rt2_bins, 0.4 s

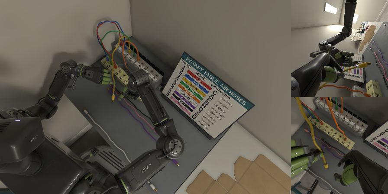R 434 -1 188, -63 32 -71, 75 1 -67, 13, tips 15 27 124, 15 66 126, 6 44 74, -10 40 66, -21 39 59. L 463 78 221, 55 -59 -59, 16 77 -62, 0, tips 16 -38 126, 16 -55 126, 6 -45 63, -10 -43 56, -22 -42 51. Base. Camera 178 -307 1034, 35 23 -91, 57 -82 1

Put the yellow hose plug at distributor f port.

0 127 133 124 136 124 123 232 128 132 128 129 124 127 128 127 127 128 128 128 128 128 127 128 128 128 128 128 128 255 128 128 128 128 128 128 128 128 128 128 128 128 128 128 128 128 128 128
